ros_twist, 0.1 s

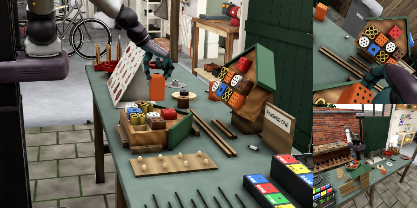R 461 -252 217, 0 0 -100, 100 -4 0, 43, tips 15 17 124, 24 75 125, 6 75 125, -10 42 56, -22 42 51. Base. Camera 119 -1604 561, 23 92 -31, 97 -24 2

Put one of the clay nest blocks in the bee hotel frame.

twist: {linear: {x: -0.046, y: -0.028, z: -0.054}, angular: {x: 0.02, y: -0.01, z: 0.11}}
gripper: {position: 0.028}
thumb: {thumb_x: 0.000, thumb_y: 0.000, thumb_z: 0.000}
index: {index_x: 0.000, index_y: 0.000, index_z: 0.000}
middle: {middle_x: 0.000, middle_y: 0.000, middle_z: 0.000}
ring: {ring_x: 0.000, ring_y: 0.000, ring_z: 0.000}
little: {little_x: 0.000, little_y: 0.000, little_z: 0.000}
cmd_vel: {linear: {x: 0.000, y: 0.000}, angular: {z: 0.00}}
